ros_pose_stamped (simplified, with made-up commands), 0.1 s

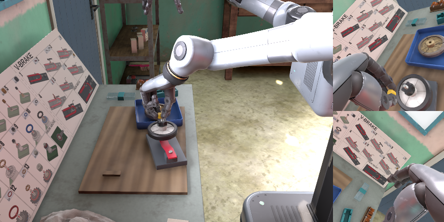R 575 -193 331, 0 0 -100, 100 0 0, 96, tips 17 -13 122, 29 106 123, 6 107 125, -18 107 121. L 573 181 138, 0 1 -100, -86 51 1, 4, tips 17 -34 123, 24 -56 125, 6 -53 124, -13 -42 57. Camera 522 952 581, 4 -87 -49, -100 -3 -1
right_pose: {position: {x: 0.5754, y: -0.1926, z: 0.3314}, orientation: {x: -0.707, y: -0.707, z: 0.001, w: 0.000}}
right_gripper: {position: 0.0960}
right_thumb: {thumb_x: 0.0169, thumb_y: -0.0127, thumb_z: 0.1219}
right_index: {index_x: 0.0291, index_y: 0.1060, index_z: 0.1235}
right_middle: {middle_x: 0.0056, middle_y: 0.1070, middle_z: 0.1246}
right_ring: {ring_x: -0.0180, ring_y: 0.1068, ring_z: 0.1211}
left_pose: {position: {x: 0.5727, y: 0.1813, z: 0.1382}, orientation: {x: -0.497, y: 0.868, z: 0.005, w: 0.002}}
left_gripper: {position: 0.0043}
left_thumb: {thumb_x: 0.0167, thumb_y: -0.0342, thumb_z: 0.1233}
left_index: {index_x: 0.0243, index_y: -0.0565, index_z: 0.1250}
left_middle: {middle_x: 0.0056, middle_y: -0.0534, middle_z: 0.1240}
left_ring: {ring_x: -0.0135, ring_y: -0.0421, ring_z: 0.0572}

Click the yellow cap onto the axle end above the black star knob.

right_pose: {position: {x: 0.5754, y: -0.1927, z: 0.3318}, orientation: {x: -0.707, y: -0.707, z: 0.000, w: 0.000}}
left_pose: {position: {x: 0.5672, y: 0.1578, z: 0.1422}, orientation: {x: -0.532, y: 0.847, z: 0.001, w: -0.001}}
left_gripper: {position: 0.0000}
left_thumb: {thumb_x: 0.0187, thumb_y: -0.0468, thumb_z: 0.1194}
left_index: {index_x: 0.0234, index_y: -0.0468, index_z: 0.1212}
left_middle: {middle_x: 0.0056, middle_y: -0.0483, middle_z: 0.1212}
left_ring: {ring_x: -0.0133, ring_y: -0.0419, ring_z: 0.0574}
